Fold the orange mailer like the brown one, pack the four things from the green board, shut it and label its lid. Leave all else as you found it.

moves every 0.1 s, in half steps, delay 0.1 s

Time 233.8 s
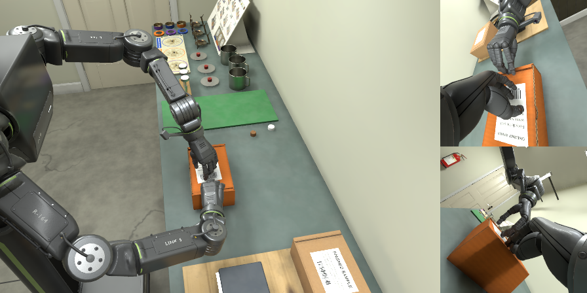C544 R491703415512566574484428567000t513544599i522541605m503539604r490538602l477540592e429667341 L481700435489598514433483572031t513477605i520423606m503443606r490444602l477442592e431634506

L487512604i498512501e464490563
L507498584i497516501
L532486561i497518501
L557492538i497518499
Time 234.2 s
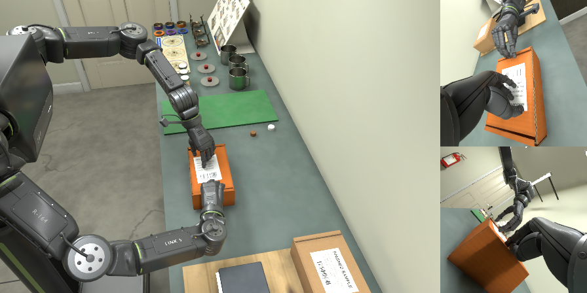C544 R491703415512566574484428567000t513543598i522541605m503539604r490538602l477540592e429666341 L480700449489599513433483572029t513477605i521425606m503444605r490444602l477442592e425632517

L571500520i498514498
L556512506i499507499
L534516497
L517514469
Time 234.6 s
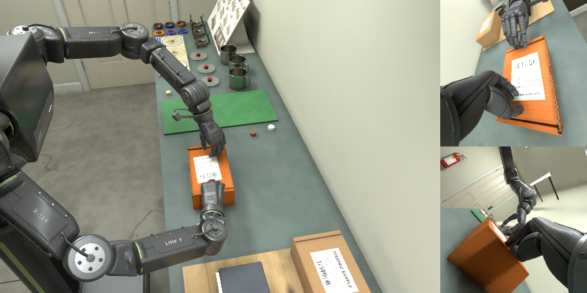C544 R491703415512566574484428567000t513543599i522541605m503539604r490538602l477540592e428666340 L489700454488598515433481572019t513477605i518445605m503444605r490444602l477442592e427632513

L512508442i500499500
L512506420e532504435
R498508502i501500500 L511504406i500494501m500497501
Rt495493502 L511504402
